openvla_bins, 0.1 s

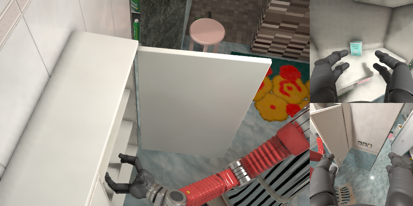R 573 -390 1059, -88 31 35, -14 -88 45, 126, tips 18 -74 147, 18 74 147, -18 74 147, -18 -74 147. L -134 224 1074, -82 -40 41, 57 -69 45, 63, tips 18 40 147, 18 -39 146, -18 -39 146, -18 39 146. Camera 1093, 2 -54 -84

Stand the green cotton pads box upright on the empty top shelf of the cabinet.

128 128 128 128 128 128 255 128 128 128 128 128 128 128 128 128 128 128 128 114 126 131 128 130 132 127 128 128 128 128 128 128 128 128 128 128 128 128
